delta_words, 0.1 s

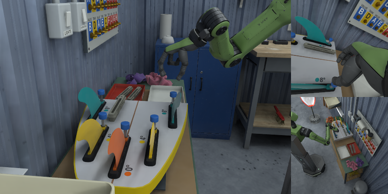R 92 251 861, -14 99 -4, -86 -10 50, 44, tips 15 17 124, 24 76 125, 6 76 125, -10 40 66. Base. Camera 485, 0 36 93, 100 -1 0

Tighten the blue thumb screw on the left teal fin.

R right 3 down 26 away 8 cw 3 tipright 3 close 1t500500500m500500500r500500500
